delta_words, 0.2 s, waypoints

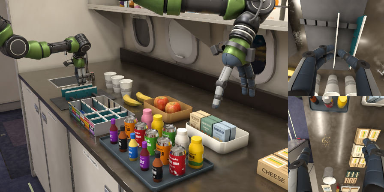R 234 274 787, 0 100 0, 76 0 65, 126, tips 0 -75 146, 12 74 147, -12 74 147. L -358 483 1656, 0 100 0, -53 0 85, 9, tips 0 13 146, 12 -13 147, -12 -12 146. Base. Camera 579, 0 32 95, 100 1 0

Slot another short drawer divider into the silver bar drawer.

R right 0 L right 3 down 32 away 2 tipaway 0 open 1t500500500i500501500m500500500 B500500500
